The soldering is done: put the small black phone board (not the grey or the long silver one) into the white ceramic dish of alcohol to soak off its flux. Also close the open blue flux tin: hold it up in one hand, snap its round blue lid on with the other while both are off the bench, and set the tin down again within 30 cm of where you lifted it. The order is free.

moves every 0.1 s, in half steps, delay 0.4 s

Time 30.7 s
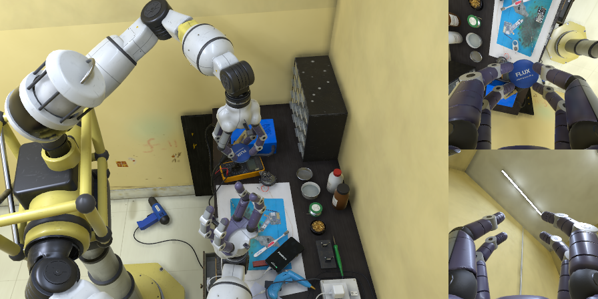C549 R487748413500400502429498429090t529442735i529558734m471557735r471442734e461811298 L494793507500600500406500467046t530535734i529463735m471464734r471538735e423709602

L503614516498486498500e511550513
L503616514500486498500
L503612510500488498500
L500610506500490498500
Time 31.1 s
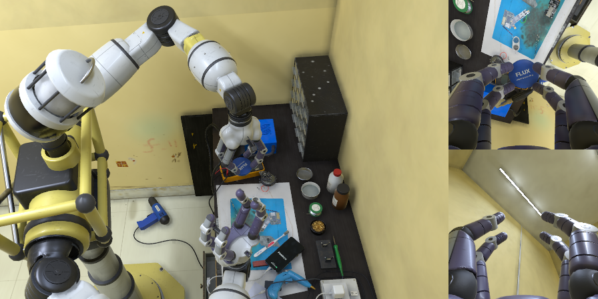C549 R488748408500400501429499429090t529442735i529558734m471558735r471442734e459809294 L495818511499600500410499457046t530535734i529463735m471464734r471538735e426719605

L500598504498490498500e512544501
L500578502
L502552500
L500534500
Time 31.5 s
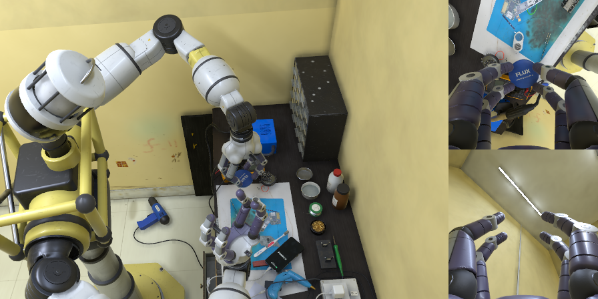C549 R488748408500400500429500430090t529442735i529558734m471558735r471442734e460810295 L496842514499600500414500448046t530535734i529463735m471464734r471538735e429730607

L498526500500498498500
L500516500t499495498i500511496m500509497r500488496
L500506500500500500500t499504500i500500499m500498500r500499499
L500504500t499510501i500493500m500491501r500507500
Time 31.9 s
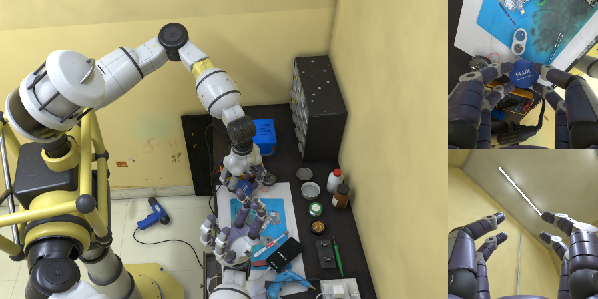C549 R488748408500400500429500430090t529442735i529558734m471558735r471442734e460810295 L496859514500600500417500444046t530535734i529463735m471464734r471538735e432738606

Lt500512501i500491500m500489501r500508500
hold
L500500500t500503500i500497500m500497500r500503500
R500500500
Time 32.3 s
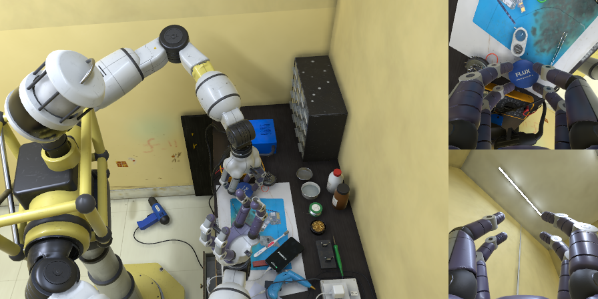C549 R488748408500400500429500430090t529442735i529558734m471558735r471442734e460810295 L496862514500600500417500444048t530536734i529462734m471464734r471539734e432740606

Lt500499500
hold
hold
hold
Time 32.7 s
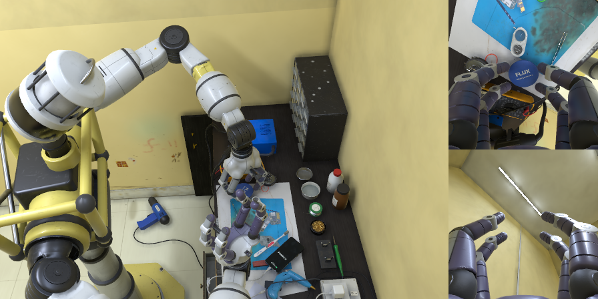C549 R488748408500400500429500430090t529442735i529558734m471558735r471442734e460810295 L496862514500600500417500444067t530546735i529454735m471454735r471546735e432740606

hold
hold
R500502500
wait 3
L500492500
L500480500
L500458500
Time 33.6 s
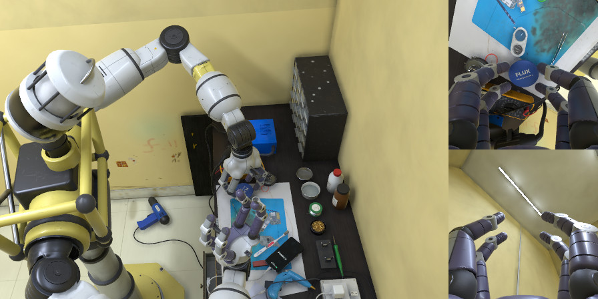C549 R488748408500400500429500430090t529442735i529558734m471558735r471442734e460810295 L496863514500600500417500444066t530546735i529454735m471454735r471546735e432740606

L500440500t500506500i500494500m500494500r500506500e490466503
L502422498t500518500i500482500m500482500r500517500e488456501
L500412498t500521500i500479500m500479500r500521500e486454501
L500418500r500515500e486460503
L500434502e490468499
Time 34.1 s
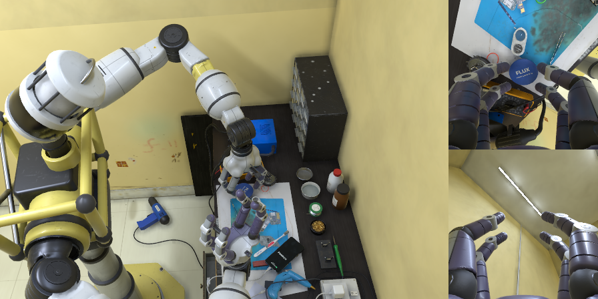C549 R488748408500400500429500430090t529442735i529558734m471558735r471442734e460810295 L495859514500600500417500444066t530546735i529454735m471454735r471546735e431739607

L502452500
L500470500
R500500500
hold
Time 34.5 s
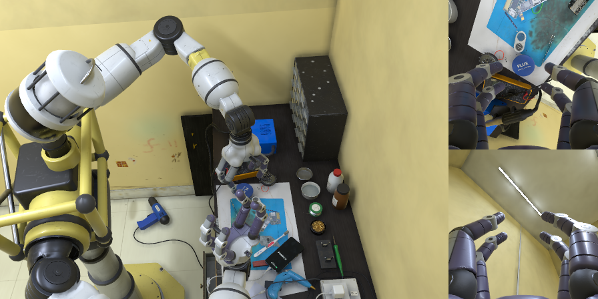C549 R488748408500400500429500430090t529442735i529558734m471558735r471442734e460810295 L495842514501600500417501444106t530567735i529434735m471434735r471566735e428730608

L500500500
hold
hold
hold
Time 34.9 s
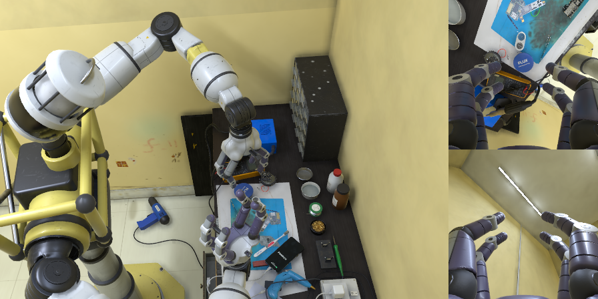C549 R488748408500400500429500430090t529442735i529558734m471558735r471442734e460810295 L496834514500600500417500444110t530568735i529432735m471432735r471567735e427726608

Lt500503501i500497501m500497501r500503501
Lt500515503i500485502m500485502r500515502
Lt500529503i500469502m500469502r500532502
Lt500537500i500461500m500462500r500539500
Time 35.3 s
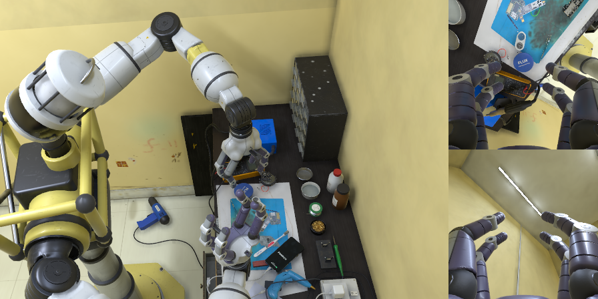C549 R488748408500400500429500430090t529442735i529558734m471558735r471442734e460810295 L496834514500600500417500444110t530568735i529432735m471432735r471567735e427726607

Lt500530497i500472498m500471498r500529498
Lt500517497i500482497m500482497r500518497
Lt500507498r500508498
Lt500504499
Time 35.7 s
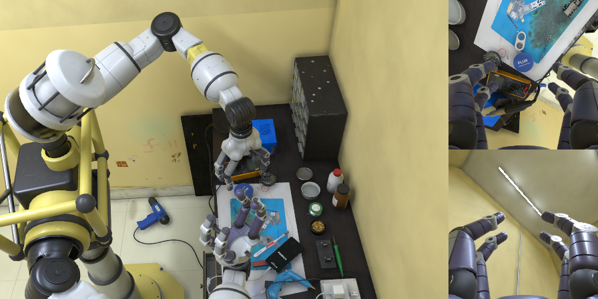C549 R488748408500400500429500430090t529442735i529558734m471558735r471442734e460810295 L496834514500600500417500444158t530592738i529408738m471408738r471592738e427726607

hold
Lt500498500i500501500m500501500r500499500
L500502496500496500500t500486500i500512500m500512500r500488500
L499502492500488500500
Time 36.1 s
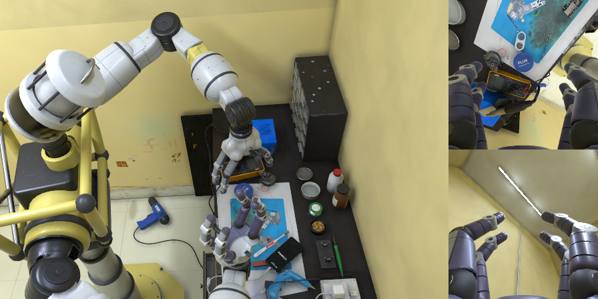C549 R488748408500400500429500430090t529442735i529558734m471558735r471442734e460810295 L496834514500600500417500444202t530616735i529384735m471384735r471616735e427726607

L497504484500474500500t500490500i500511500m500511500r500489500
L498504474500460500500t500494500i500511500m500511500r500489500
L496506464500448500500t500495500i500511500m500511500r500489500
L497506460500442500500t500495500i500511500m500511500r500489500e514480465
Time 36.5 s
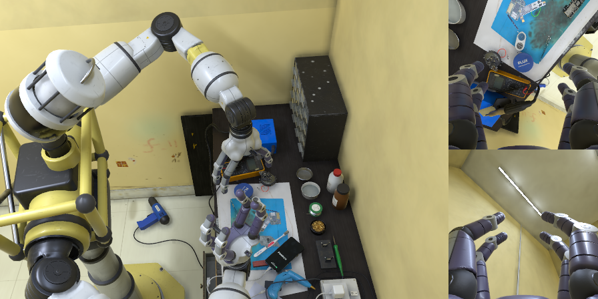C549 R488748408500400500429500430090t529442735i529558734m471558735r471442734e460810295 L496835514500600500418500442190t530608735i529392735m471392735r471608735e427726607

L495508458500438500500t500493500i500511500m500511500r500489500e512478465
L495508458500438500500t500492500i500511500m500511500r500489500e512480463
R500500500 L495508458500438500500t500492500i500511500m500511500r500489500
L495506460498440500500t500492500i500511500m500511500r500489500
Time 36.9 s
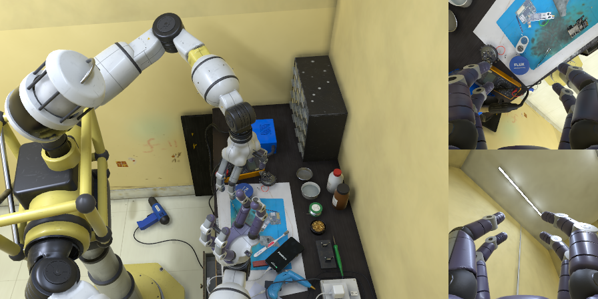C549 R488748408500400500429500430090t529442735i529558734m471558735r471442734e460810295 L495836508500600500440500420167t530599735i529406735m471406735r471594735e429725603

L495506458498438498500t500491500i500511500m500511500r500489500
L495506460498440498500t500491500i500511500m500511500r500489500
L495508458500438500500t500491500i500512500m500511500r500489500e511480459
L497506458500438500500t500490500i500512500m500512500r500488500e511480457
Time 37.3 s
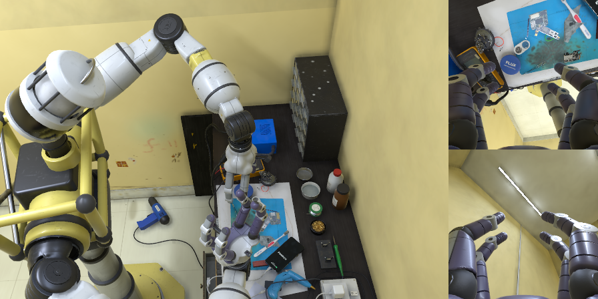C549 R488748408500400500429500430090t529442735i529558734m471558735r471442734e460810295 L494838498500600500488500401140t530587735i529421735m471422735r471579735e433720593

L497506458498438500500t500490500i500512500m500512500r500488500e509478456
L495508458498438500500t500491500i500512500m500512500r500488500
L495508460498440500500t500489500i500512499m500512499r500488499
L495506458498440498500t500488500i500512491m500512491r500488491
